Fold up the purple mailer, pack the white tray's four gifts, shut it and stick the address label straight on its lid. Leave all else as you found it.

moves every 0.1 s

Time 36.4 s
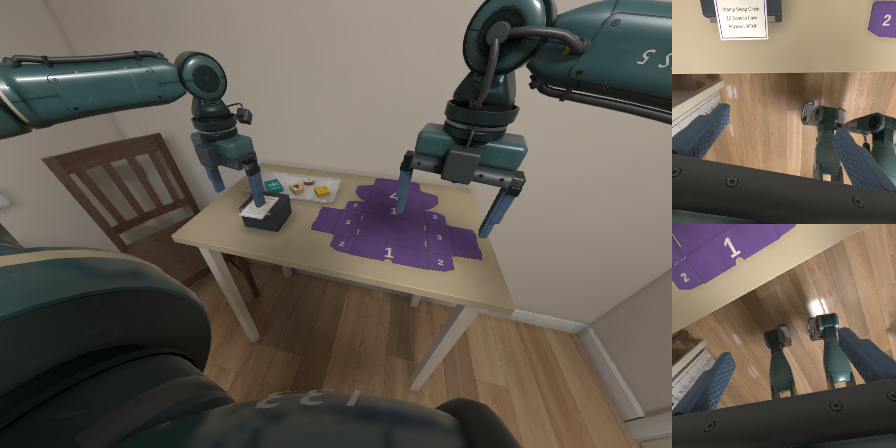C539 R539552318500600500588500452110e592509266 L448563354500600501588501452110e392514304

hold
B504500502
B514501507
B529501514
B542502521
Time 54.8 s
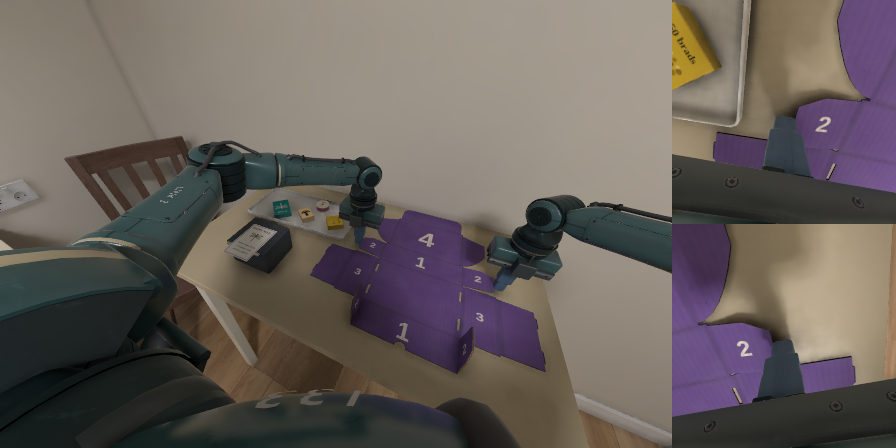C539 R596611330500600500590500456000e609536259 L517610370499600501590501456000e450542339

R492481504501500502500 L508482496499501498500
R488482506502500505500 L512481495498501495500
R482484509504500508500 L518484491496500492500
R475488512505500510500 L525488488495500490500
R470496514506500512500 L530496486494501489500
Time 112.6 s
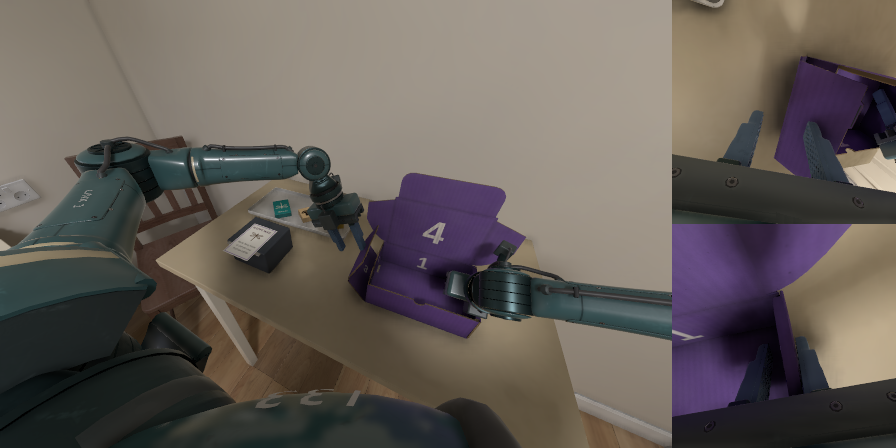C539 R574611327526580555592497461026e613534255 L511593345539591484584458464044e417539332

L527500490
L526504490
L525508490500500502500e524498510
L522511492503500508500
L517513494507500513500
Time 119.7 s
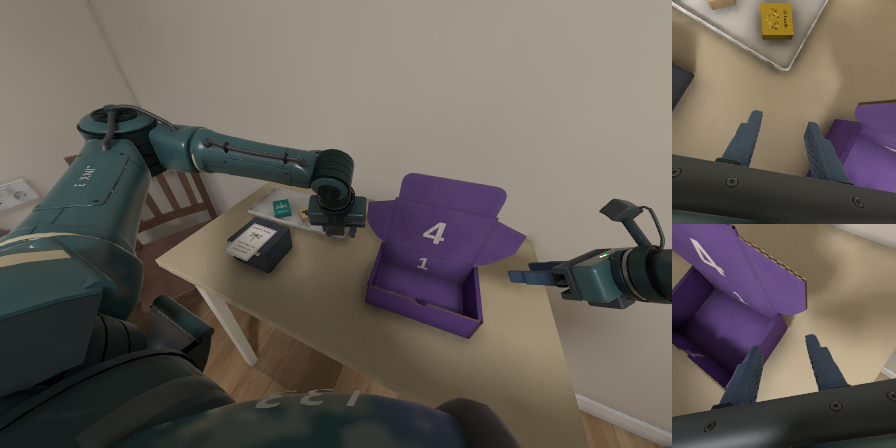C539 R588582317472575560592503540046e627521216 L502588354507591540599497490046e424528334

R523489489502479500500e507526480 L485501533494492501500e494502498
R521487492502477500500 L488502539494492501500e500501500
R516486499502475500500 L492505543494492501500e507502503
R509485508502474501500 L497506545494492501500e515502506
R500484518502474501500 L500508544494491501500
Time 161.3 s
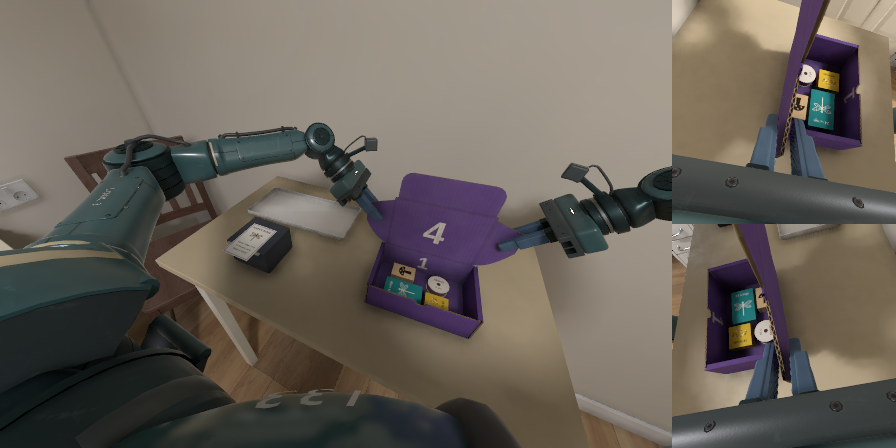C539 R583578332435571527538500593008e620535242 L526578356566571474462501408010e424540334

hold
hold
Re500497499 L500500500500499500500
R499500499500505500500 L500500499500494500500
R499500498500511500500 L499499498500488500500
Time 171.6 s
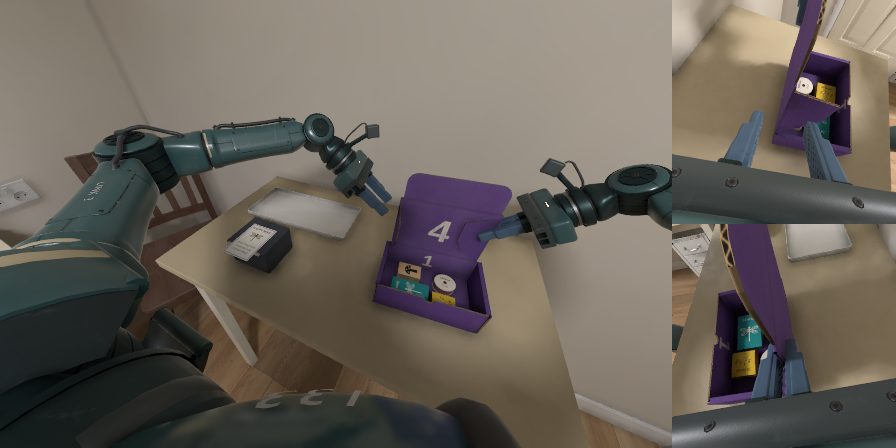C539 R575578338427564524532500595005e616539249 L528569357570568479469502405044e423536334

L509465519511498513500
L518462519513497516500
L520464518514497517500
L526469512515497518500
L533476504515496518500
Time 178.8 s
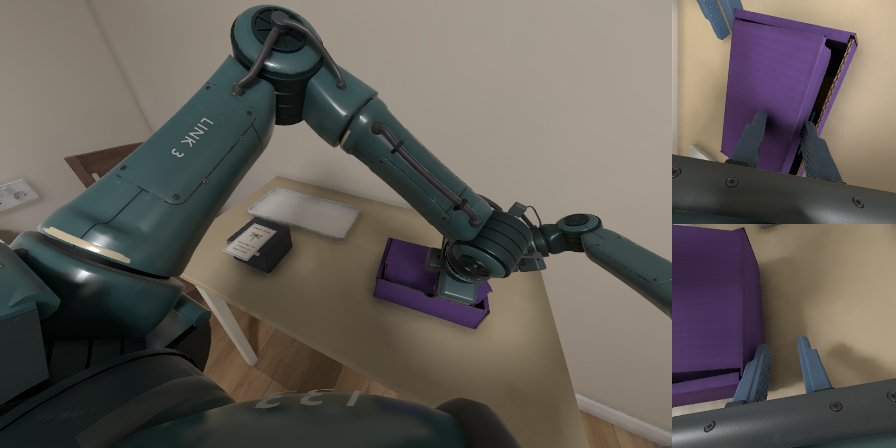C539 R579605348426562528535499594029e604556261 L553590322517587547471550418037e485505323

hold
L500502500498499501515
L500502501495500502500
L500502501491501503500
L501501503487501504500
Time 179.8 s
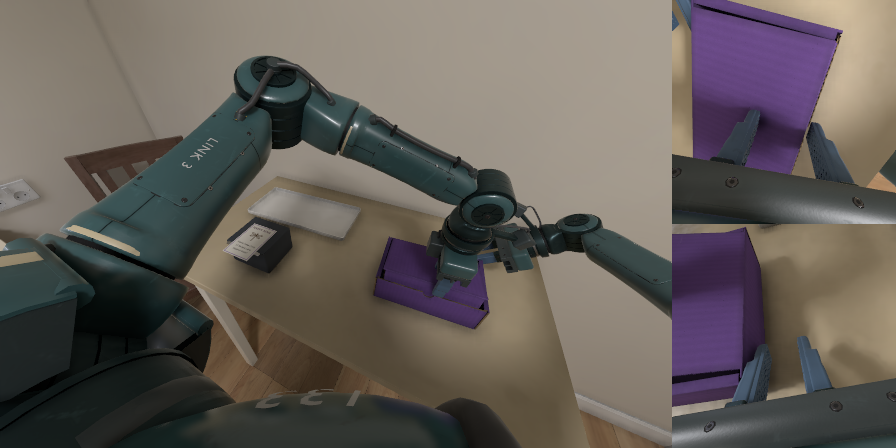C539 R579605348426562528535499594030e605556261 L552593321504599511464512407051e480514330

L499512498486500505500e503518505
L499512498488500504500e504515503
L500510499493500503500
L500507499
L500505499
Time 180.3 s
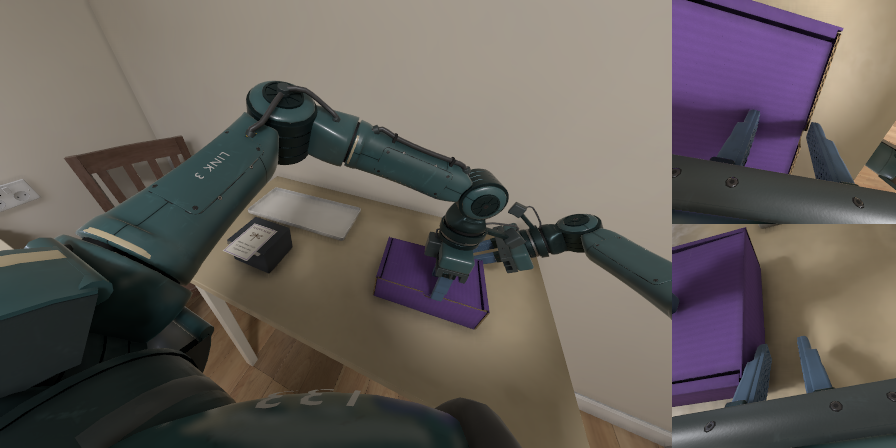C539 R579605348426562528535499594029e605556261 L552596321499600497464497407051e482521331

hold
hold
R504497500 L501497503499500500479
R509493501499501501500 L503488506
R514489501 L504477510500500500500
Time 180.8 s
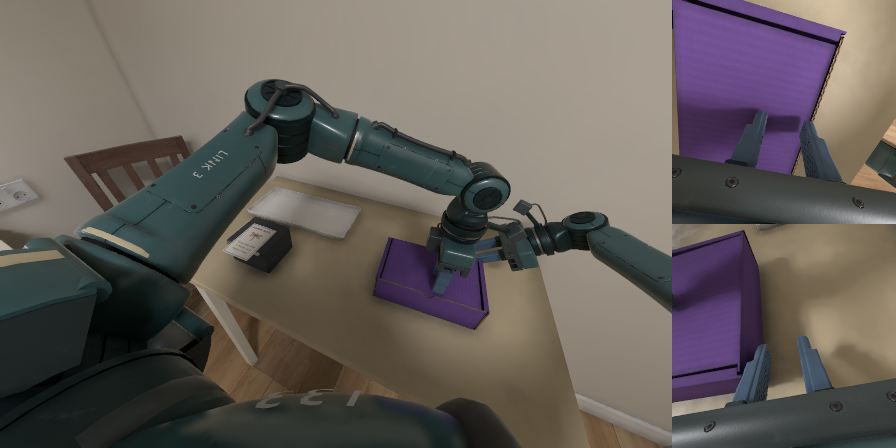C539 R582603348426561528536500593030e604555261 L553593322499600497464497407032e481520331

R515487500500502500500 L503471514502500499500
R516486498498506498500 L496471522508501495500
R515485497494511497500 L486476530514502491500e470476503
R511487495492513496500 L478484536519503488500e459477504
R506490494491514496500 L475492538522504487500e454483504
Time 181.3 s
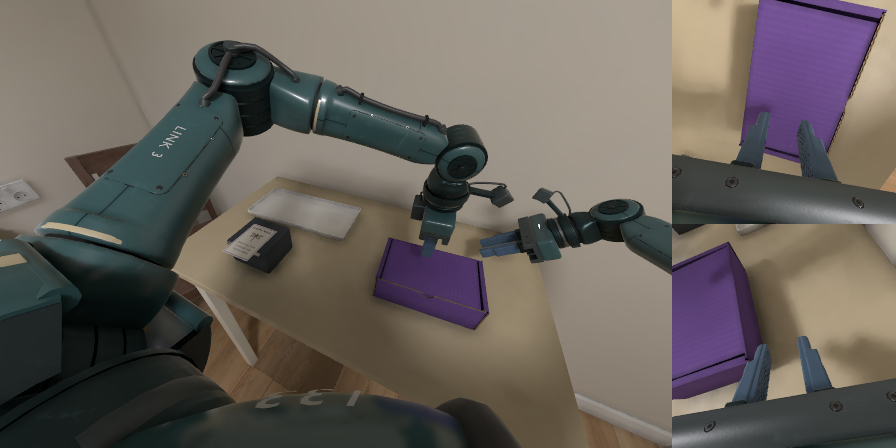C539 R589596347434567534550506586030e611549256 L547581337513597519462523410030e470511332

R504492494491515496500 L473496537523504486500e453489503
R503492494491515497500 L473496536523504485500e452493502
R502493493491514497500 L472495534522504485500
R502493493491514496500 L472495533523503486500
R502493493491515496500 L472494533523503486500
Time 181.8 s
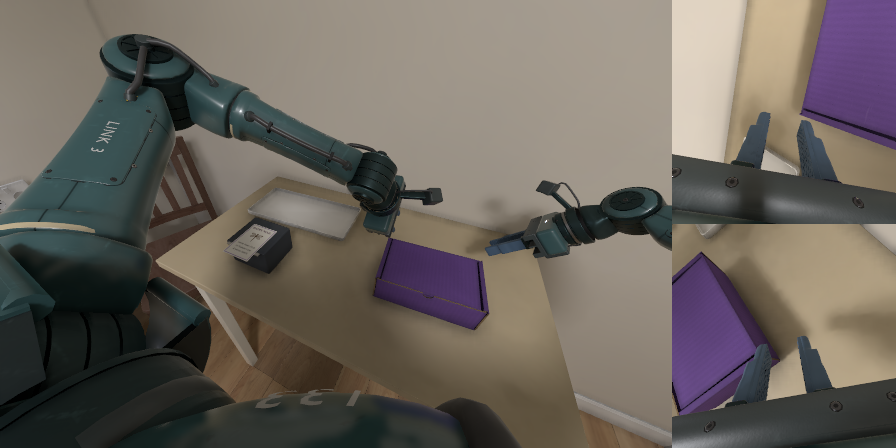C539 R590592343449577537572515568030e617541248 L532579356539574555469567432030e444509333

R503493493491515496500e503478494 L471493531523504486500e447530500
R502494493490514496500e501477497 L466493530523504485500e440543495
R502493493490514496500e499478498 L462493527523504485500e435549487
R502493493491515496500e498480498 L455494521520504488500e435545476
R503493493491515496500e497480500 L449496514516503491500
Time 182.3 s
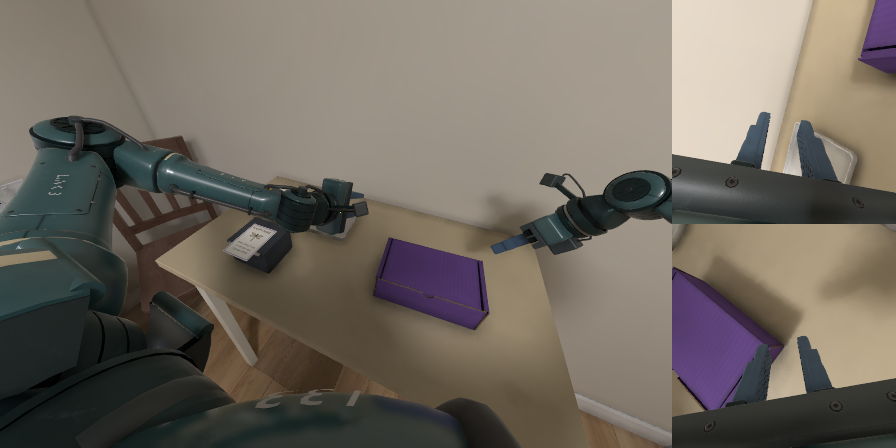C539 R592589339465587535589518542030e618529246 L511576369558537573485592465030e412530328

R502493492490515497500 L446499505511502494500
R502493492490514497500 L445502498506502497500
R502493492491514496500 L445504494504502498500
R502493491491514496500 L445504492503501498500
R502492491491515496500 L446504489503501499500
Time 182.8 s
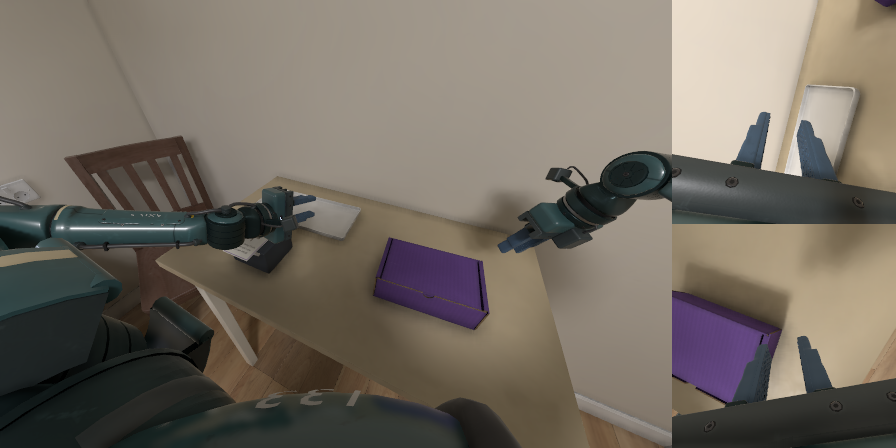C539 R593585335480594527598517514030e615520247 L482577367562526574489596475030e384542300

R502492491490515496500 L447503486503501499500
R501493491490515496500e489483507 L449502480502501499500
R502493492490514496500e488483506 L451502475502501499500
R502492491491514496500 L454502470502501499500
R502492491491515496500 L456502467502501499500
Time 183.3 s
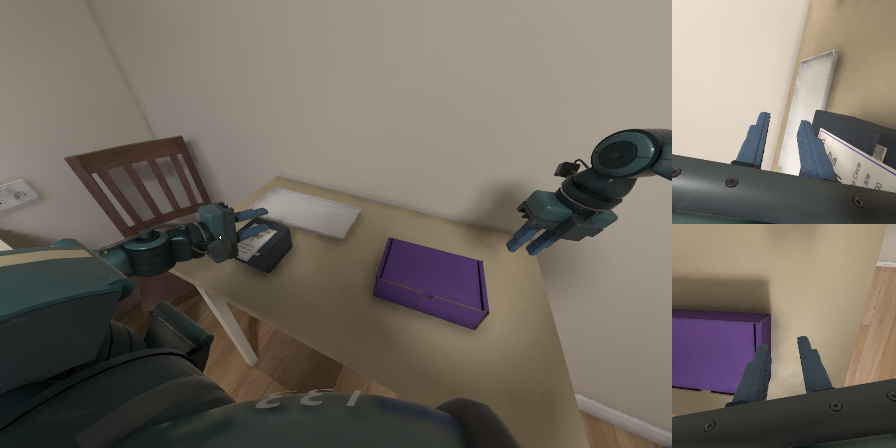C539 R594581330493599514598509484030e610511249 L456579354564523574490597479030e375547261

R502492491491515496500 L457501465502501499500
R501493491491514497500 L460501466
R501494493492511497500 L469502472501500499500
R501496495494507498500e496501505 L478502479501501499500e511495469
R501497497496505498500e500504502 L484500486e504481486
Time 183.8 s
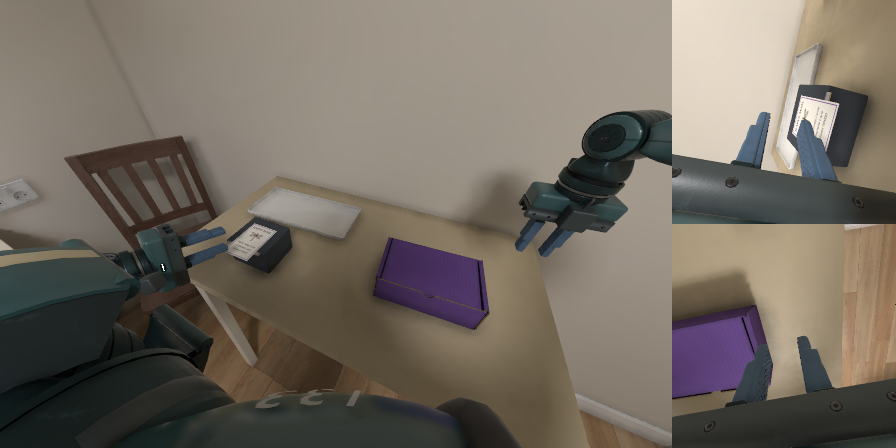C539 R594577326499600501593501464030e606508252 L439580339565520573491598481030e381548231

R500499498498503499500 L491499493e500482496
Le499492499
hold
hold
hold
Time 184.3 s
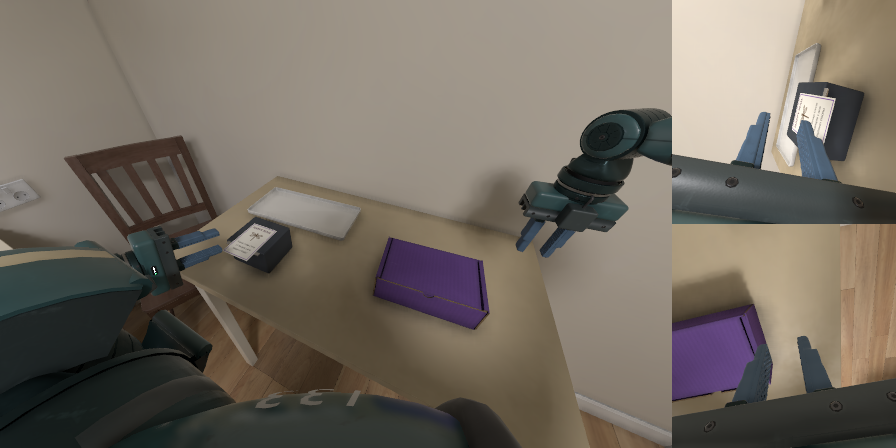C539 R594577326500600500593500462030e606509253 L437580338565520573491598481030e381543230

L501508500501499499500
L501517501502499499500e501516501
L500524501503499498500e502522502
L500528501504499498500e502523503
L501528504503499499500e502524507
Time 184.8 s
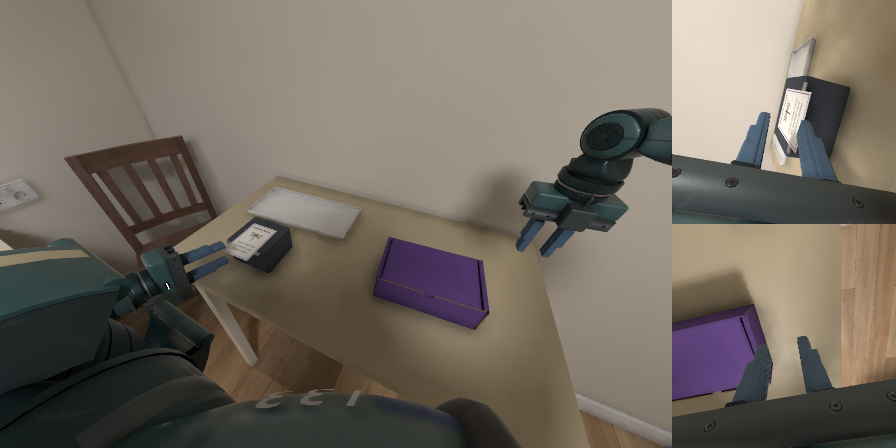C539 R594577326500600500593500462030e606509253 L437591339564515575494599486030e382552230

L503524508502500499500e500521511
L506515512e497514515
L507506515501500500500
L506501514
L505500511
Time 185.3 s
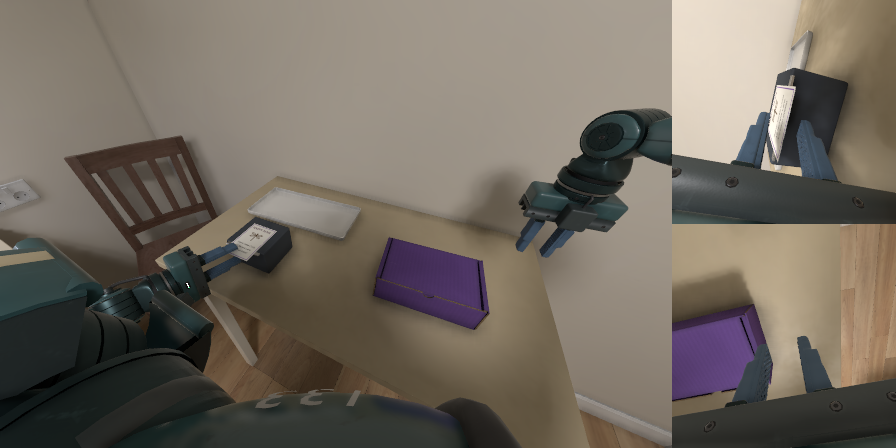C539 R594577326500600500593500462030e606509253 L440596345564513575494599488030e381561237

L503500506
hold
hold
L500500500500500500495
hold
L500500500500500500495
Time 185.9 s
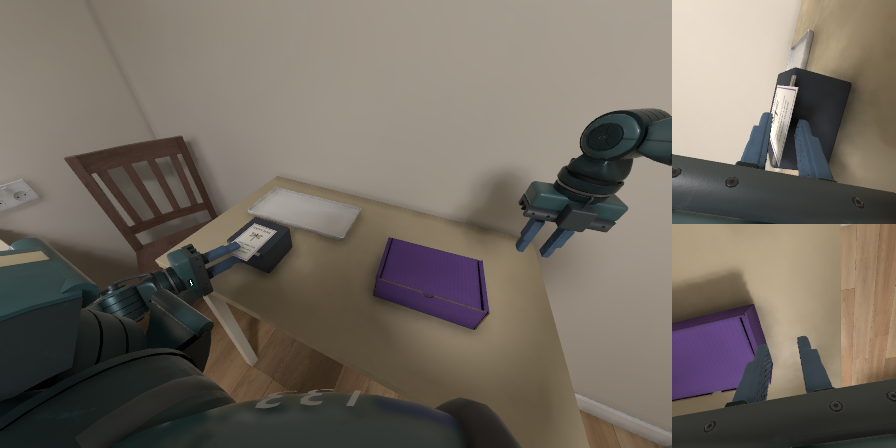C539 R594577326500600500593500462030e606509253 L441596346564513575494599488025e381561239

L500500499500500500495
hold
L500500500500500500495
hold
L500500500500500500495
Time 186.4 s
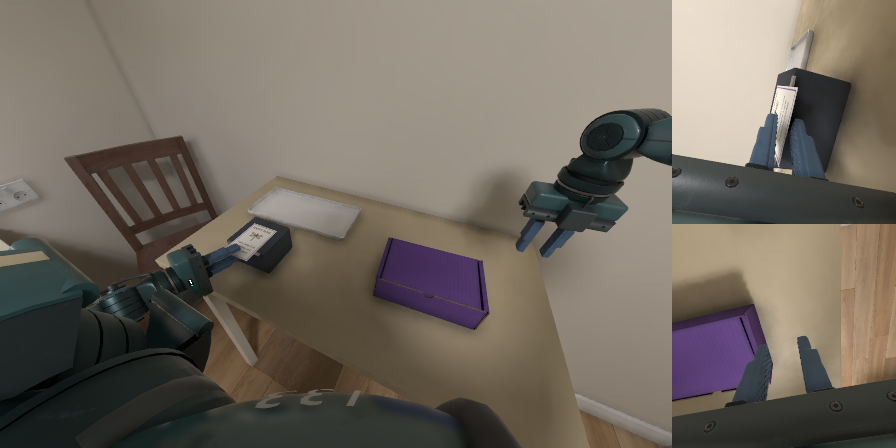C539 R594577326500600500593500462030e606509253 L441596346564513575494599488011e381561239

hold
L500500500500500500497
hold
L500500500500500500497
hold
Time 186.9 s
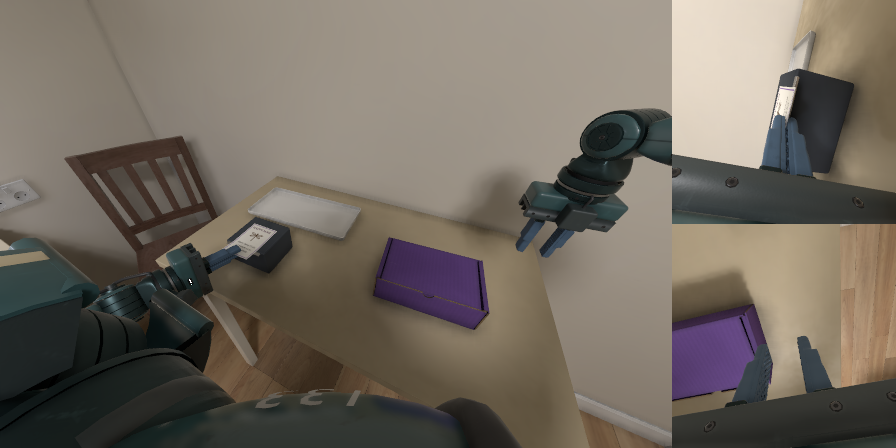C539 R594577326500600500593500462030e606509253 L441595346565512575494599489000e381561239

hold
hold
hold
hold
Le503505497
Le505509494
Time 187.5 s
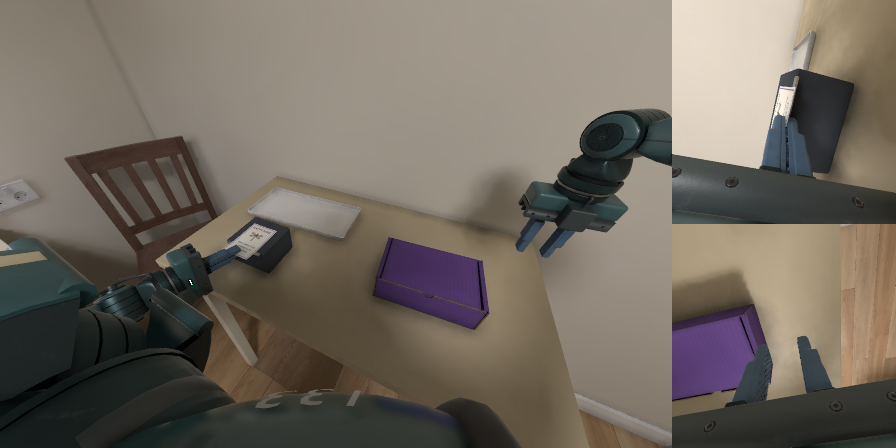C539 R594577326500600500593500462030e606509253 L441595346565512575495599489000e382563238

Le506510494
L500504500498500501500e506510494
L500503500e506510495
L502497505
L504489510
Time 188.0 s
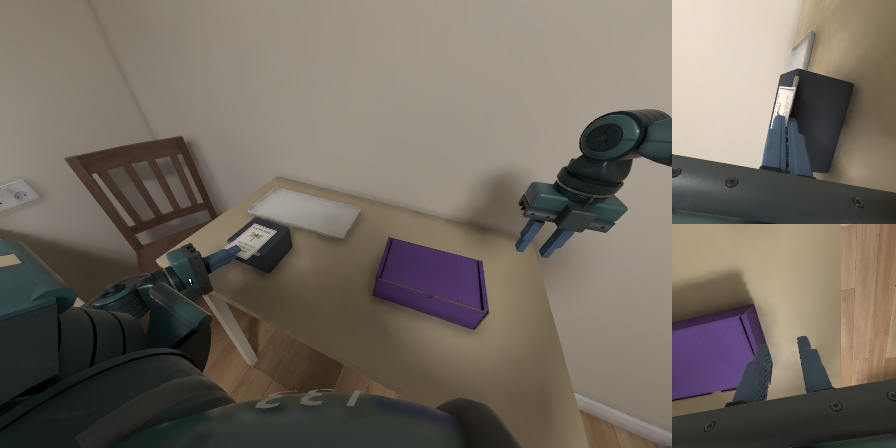C539 R594577326500600500593500462030e606509253 L441595347564513575494599488000e384568236

L508477517
R501501501 L514473522
L525476519
L536482517500499500500
L545490518
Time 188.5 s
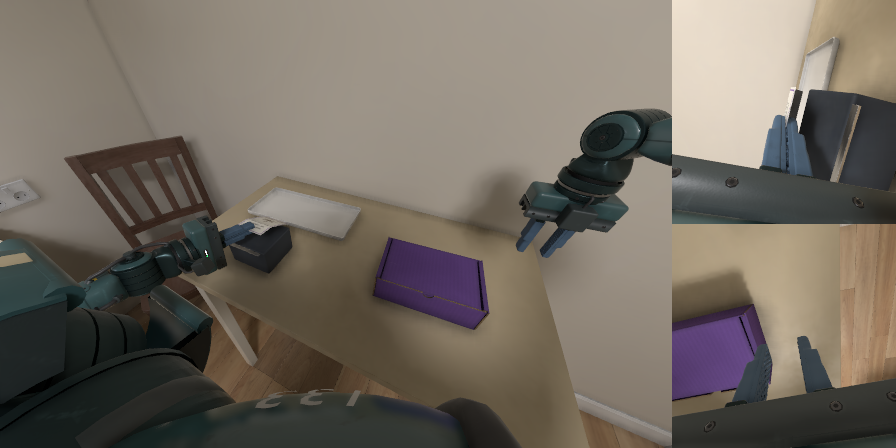C539 R594577326500600500593500462030e606509253 L452583356564513576494599488000e378562251

L547497517500499500500
L535500512
L521501506499499501500
L512504503498499502500e496481526
L513502503499500500500e495468534
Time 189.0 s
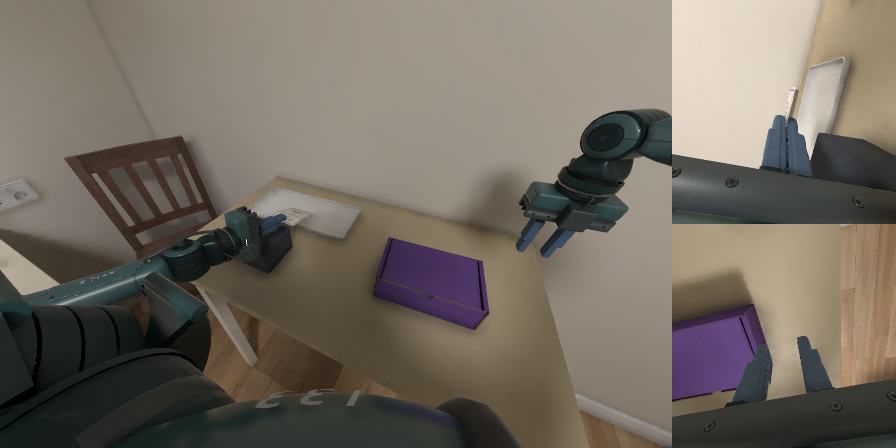C539 R594577326500600500593500462030e606509253 L468583361562515577493599486000e378561270

L516499503e498472534
L515499503e502482529
L513500503e504484527
L519500503e509476539
L534500504500499500500e522467563
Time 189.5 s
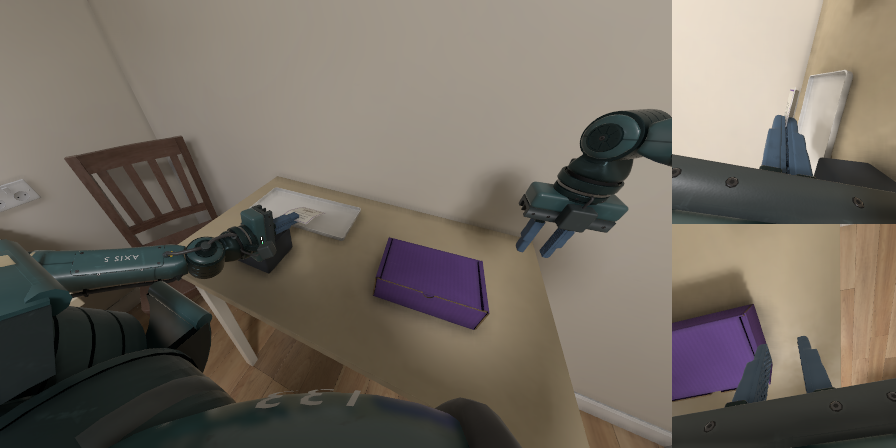C539 R594577326500600500593500462030e606509253 L476582363563513576495599487000e379549288

L548500503e539465577
Re500500500 L553500499500499501500e549475573
L554500493500499501500e551492561
Re501501500 L554500485500499500500e551506549
L552499480e550514539
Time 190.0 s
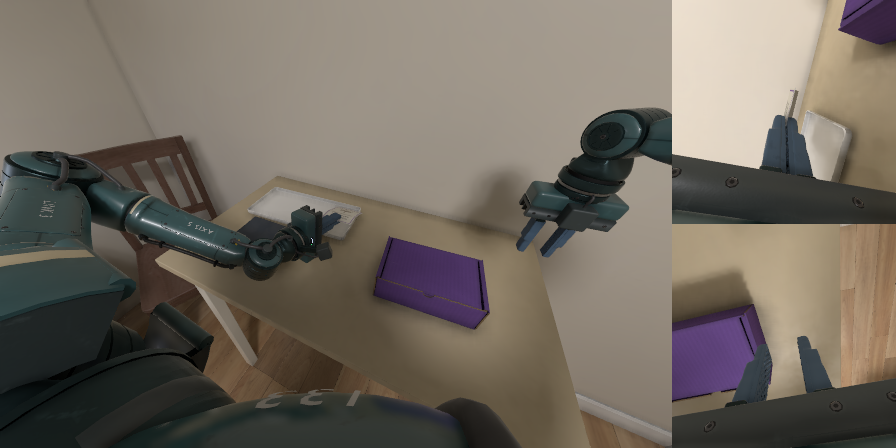C539 R594577326500600500593500462030e606509253 L504581361562513577495599487000e404539323

L548499473e551517532
L544499468500499500500
L539499463
L536499459e561517517
L532498456e561518511
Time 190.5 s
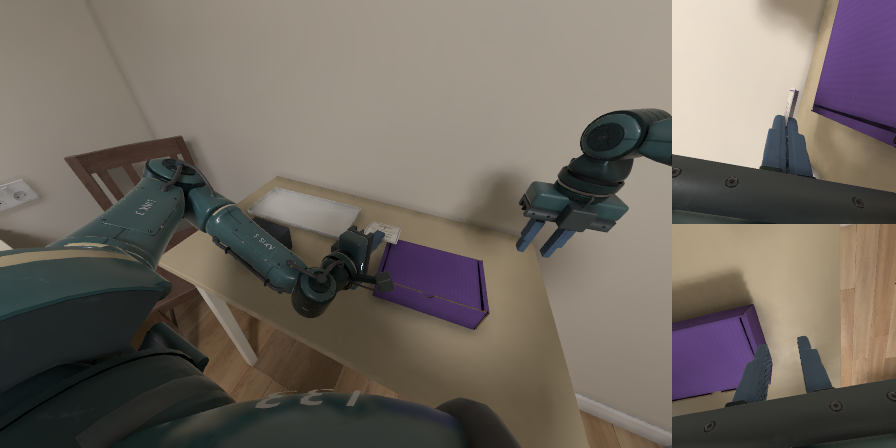C539 R594577326500600500593500462030e606509253 L527582343561514578495599487000e433549336

R495501502 L530499458501499500500e560519507
R481503507 L529503470e552518501
R468504513 L530506483e542514498
R462505515 L530507488e535512496
R461505515 L528508489e531511495
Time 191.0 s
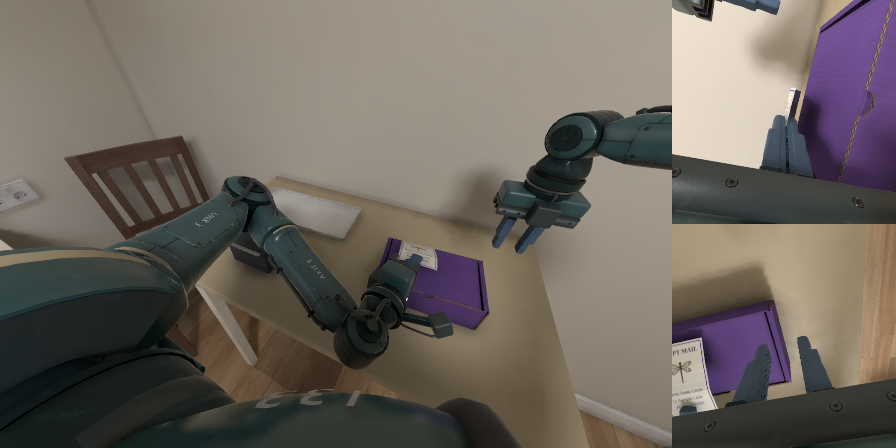C539 R583579330500600500593500462030e601510259 L543584328560513579495599487000e459558337

R461505515 L522512490
R461505515e476503519 L514516492
R462505515e475503518 L507517495
R464504514e476505517 L502516497
R469504512e479505514 L499514498
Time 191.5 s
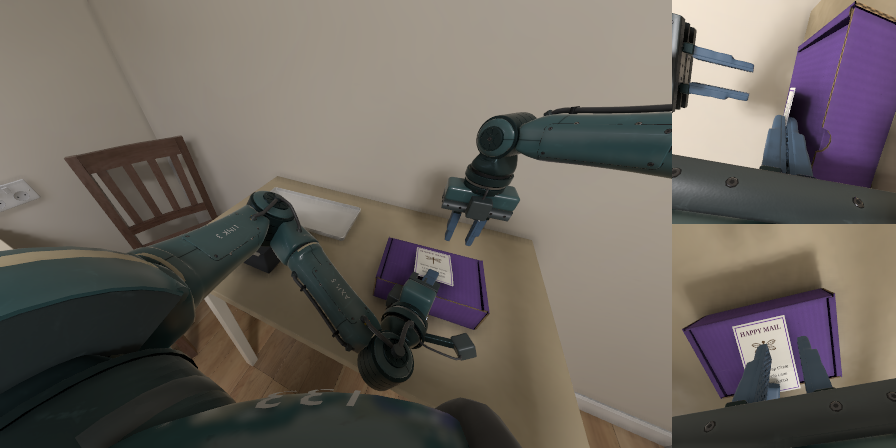C539 R563581338500600500593500462030e588512269 L550591324560513579495599487000e468563334

R478503508 L499510499
R489502504 L500505500
hold
R500500500
hold
R500503500
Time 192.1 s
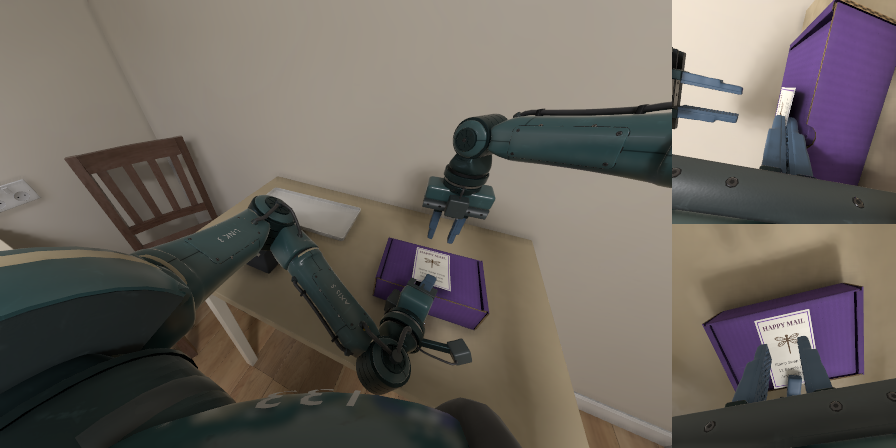C539 R557582341500600500593500462030e584513272 L550594324560513579495599487000e468565333

R500512500 L499500500
R500521500
R500525500
R500523500 L500500499500499500500
R500518500
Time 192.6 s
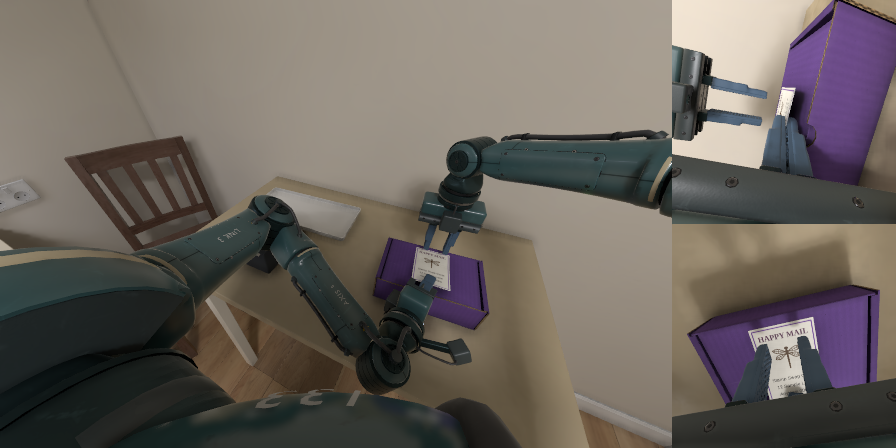C539 R557592341500600500593500462030e584518273 L549594324560513579495599487000e468565333

R500514500e498504502
R500512500
R500510500
hold
hold
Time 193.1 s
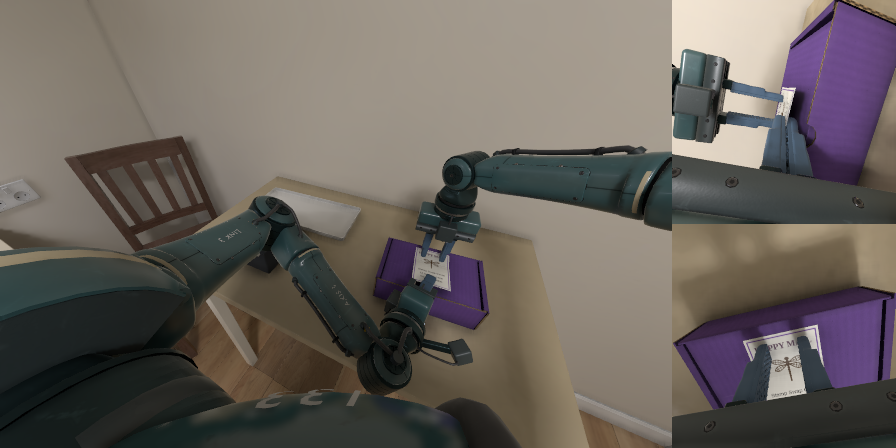C539 R557597341500600500593500462029e584520274 L549594324559513579495599487000e468565333

L500500500500500500510
hold
L500500500
L499501498
L496500491
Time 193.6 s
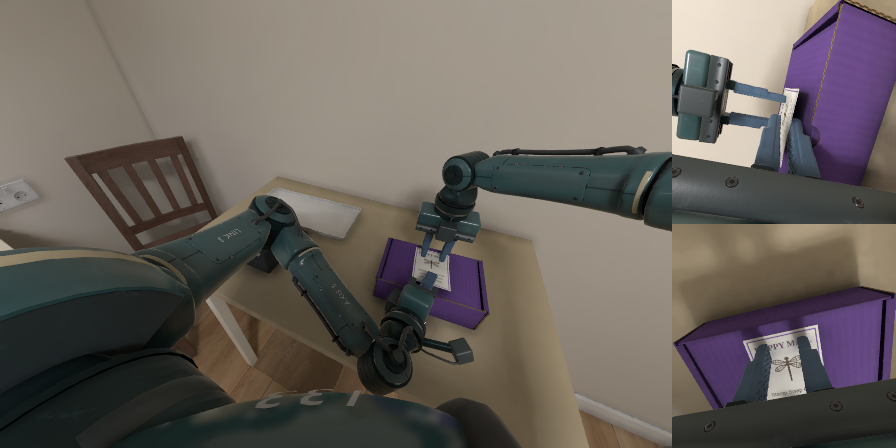C539 R557597341500600500593500462029e584520274 L549593324559513580495599488009e468565333

L493500483
L491500478
R500502500 L492498480
R500496499 L493497489e498510496
R499490497 L493497497e490509499
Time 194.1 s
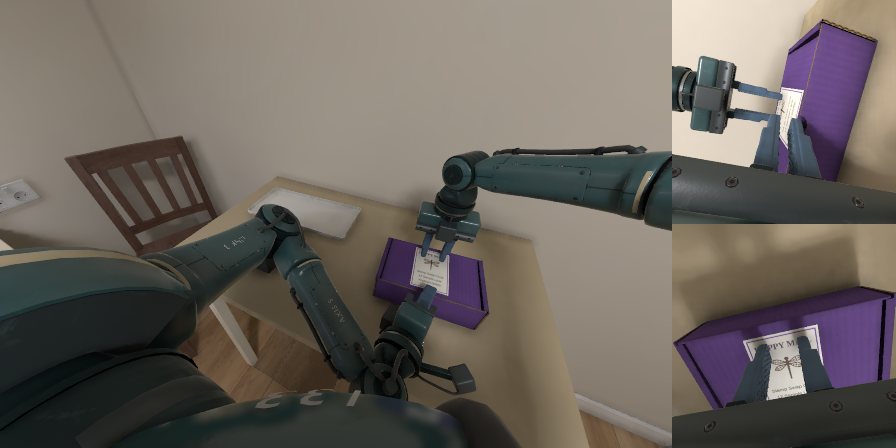C539 R557597340500600500593500462030e584519274 L545592315559513579495599487010e469569331

R495489489 L491496501e487506501
R491494479 L490495502e486504501
R492502479 L490494502e485504501
R494508484 L489495502e485503501
R496512492 L490496502e487504500
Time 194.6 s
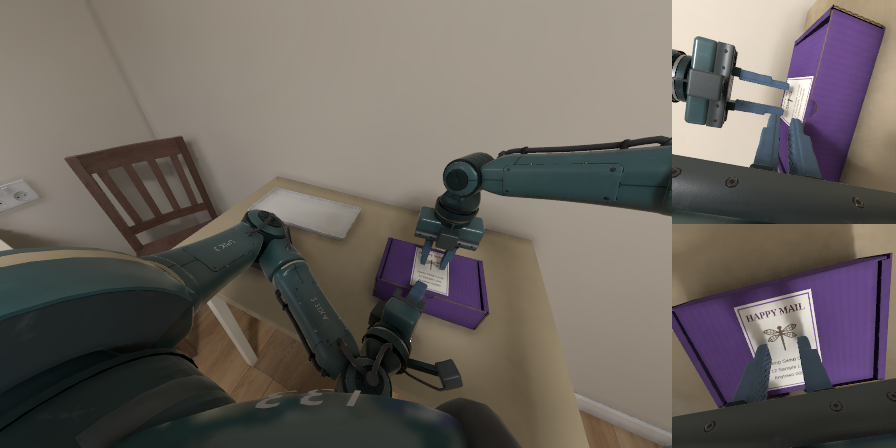C539 R553596332500600500593500462030e587514271 L540590316559513579495599487010e462572331

R499509497 L493496501e489504500
R500499499
R499490497 L499500500
R495489488
R491494479
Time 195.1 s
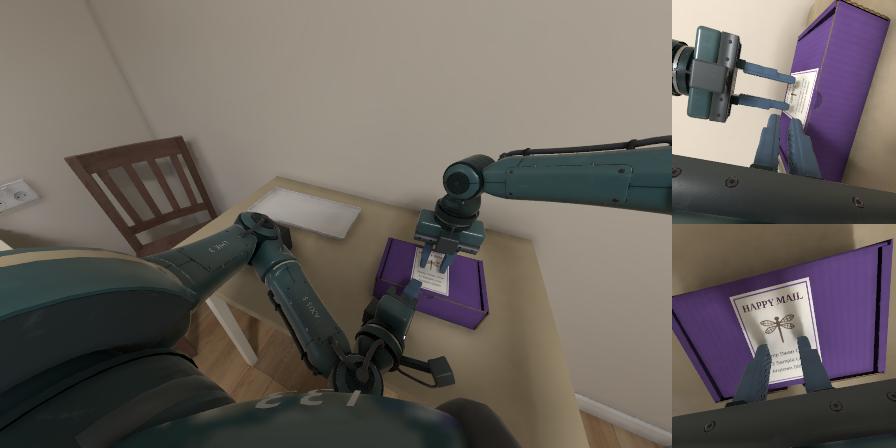C539 R552595329500600500593500462030e589513269 L538589316559513579495599487010e459573331

R491502479
R494509485e501495497
R497512492
R498510497
R500506499
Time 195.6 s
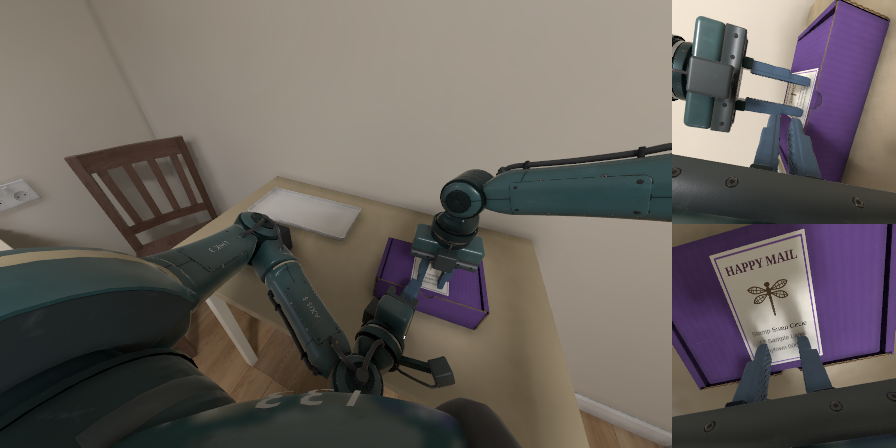C539 R549598323500600500593500462030e590511268 L538589316559513579495599487010e459573331

R500503500
hold
hold
R500495500500500501521 L498497505499500500520
R501485500 L495494510
R503473499500500500500 L493492514499500501500
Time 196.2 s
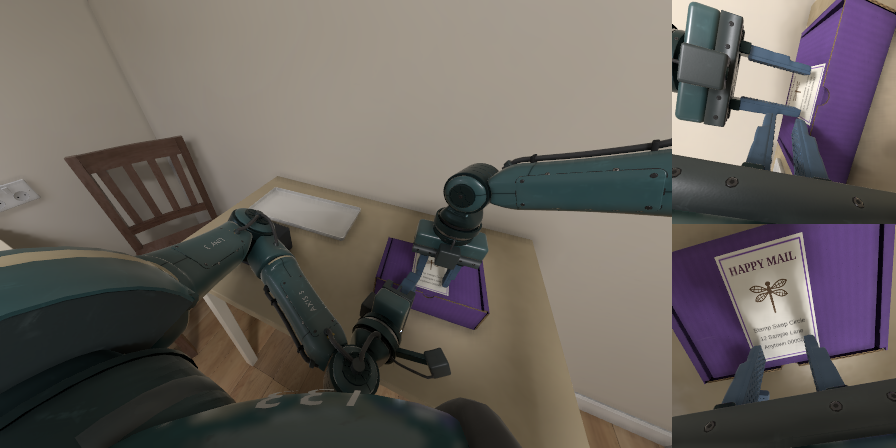C539 R550594322500600500593500462047e590509267 L537587319559514579495599486023e457571332

R508468498 L491490517498500501500
R520471495e512485484 L490489518498500501500
R533477492e518487479 L491489519498500501500
R541482490 L491490518498500501500
R543486489 L491490518498500501500
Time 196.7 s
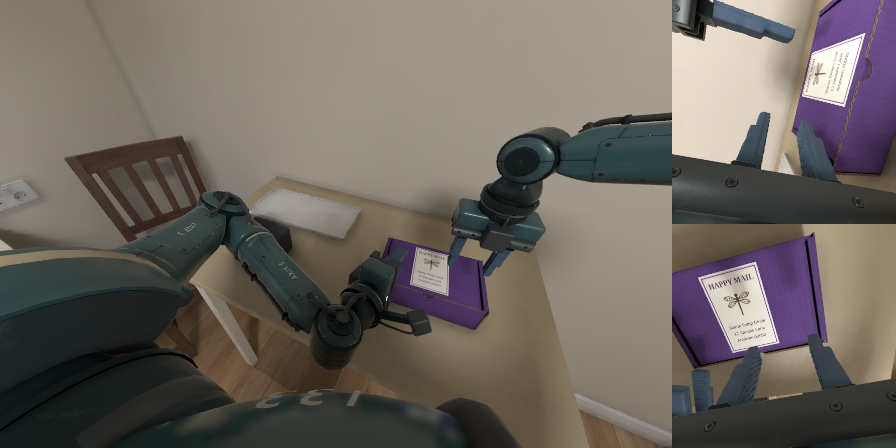C539 R564581319500600500593500462051e598503257 L532582329559518579493598482030e445563335

R544487489 L490490518498500501500
R543487489e520498476 L490490518498500500500
R537489490e515497479 L492491516498500500500
R528491493e510498485 L494493512
R516495496 L497496506499500500500
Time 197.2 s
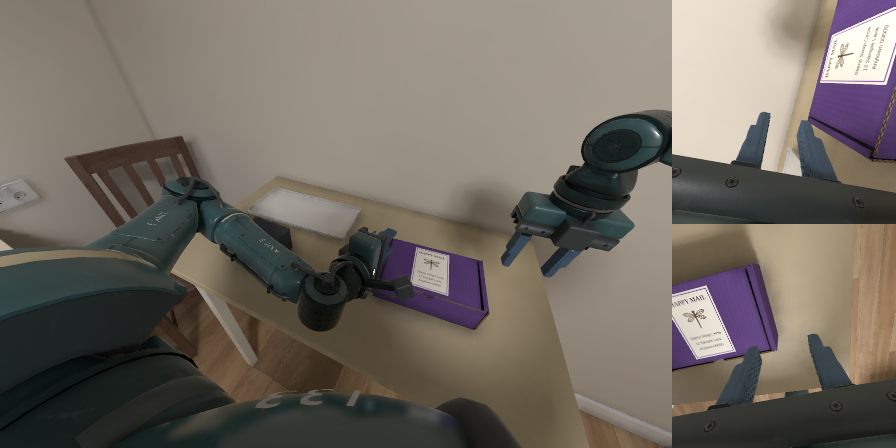C539 R583575314500600500593500462051e608502245 L527577337559521578492598479030e434556335

hold
L500500500
hold
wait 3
L500501501
hold
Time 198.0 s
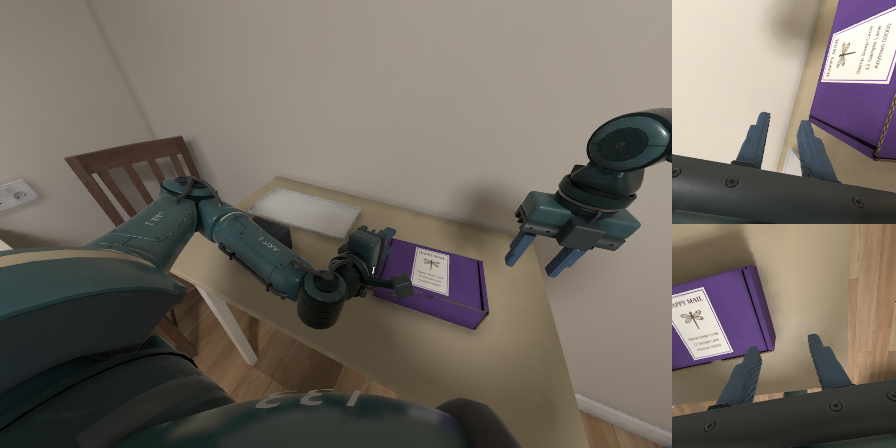C539 R584575314500600500593500462051e608502245 L528577337559521578492597479030e433556335

L500501500500500501500
L500500500
hold
hold
hold
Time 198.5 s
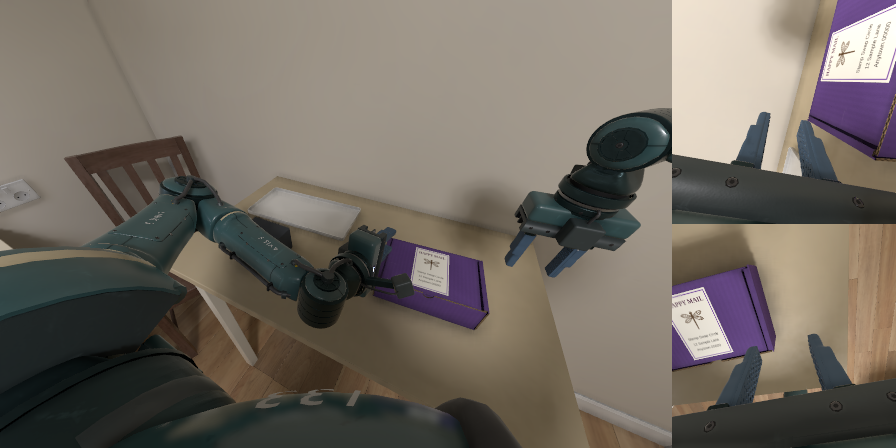C539 R584575314500600500593500462051e608502245 L528577337559522578491597479030e433556335

hold
hold
hold
hold
hold
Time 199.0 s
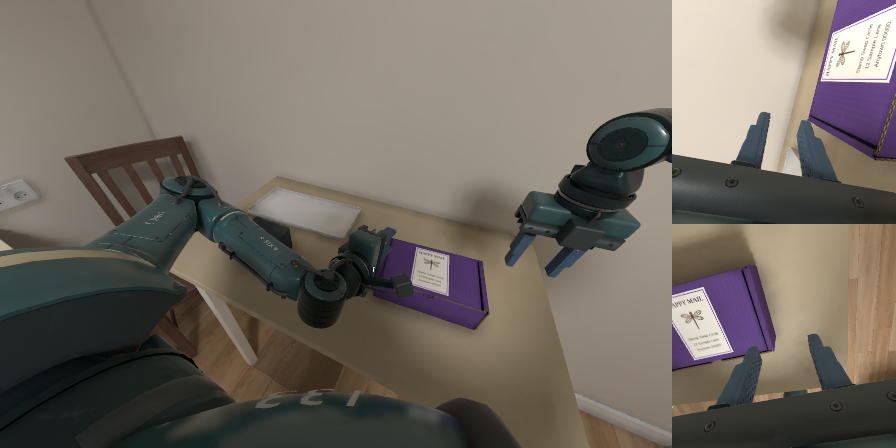C539 R584575314500600500593500462051e608502245 L528577337559522578491597479030e433556335

done
